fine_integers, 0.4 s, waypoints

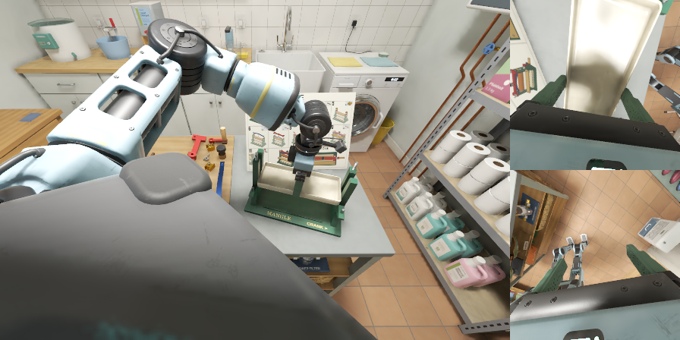R 307 -344 328, -1 0 -100, 0 -100 0, 110. L 501 234 131, 0 0 -100, -89 -46 1, 99. Base. Head 45 46. Camera 125 57 576, 50 49 -72, 70 -71 0
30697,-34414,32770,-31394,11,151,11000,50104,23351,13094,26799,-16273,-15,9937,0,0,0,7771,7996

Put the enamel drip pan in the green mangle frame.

30723,-34356,32863,-31416,-2,-18,11000,49976,23294,6687,26653,-16369,46,9000,35,-4,7,7754,8001
